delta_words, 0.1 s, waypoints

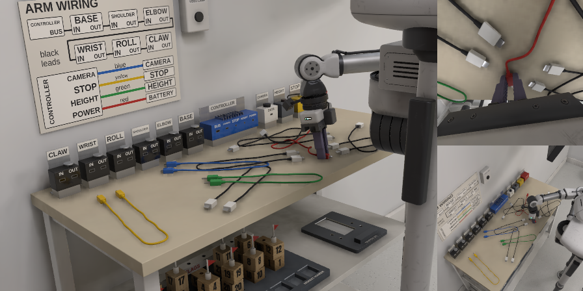R 243 445 1257, 14 99 -9, 51 1 86, 13. Base. Camera 460, -2 31 95, 100 6 0

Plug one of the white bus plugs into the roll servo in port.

R away 1 tipaway 0 close 13 B499500500
